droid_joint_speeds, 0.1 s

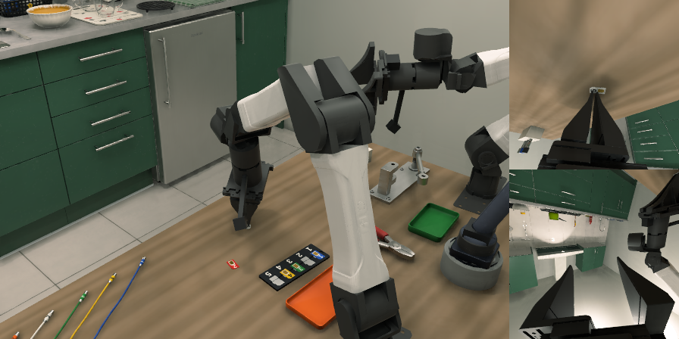R joints 28 -41 151 -14 87 -19, 359 -146 217, 85 51 -8, -51 80 -33, 75. L joints 24 23 101 42 77 -41, 414 133 14, 13 -30 -94, 92 40 0, 5. Camera -110 805 630, 52 -69 -50, -80 -60 0

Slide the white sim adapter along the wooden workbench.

[0.00, 0.00, 0.00, 0.00, 0.00, 0.00, 0.00, -0.02, 0.14, -0.22, 0.25, -0.12, -0.65, 0.93]
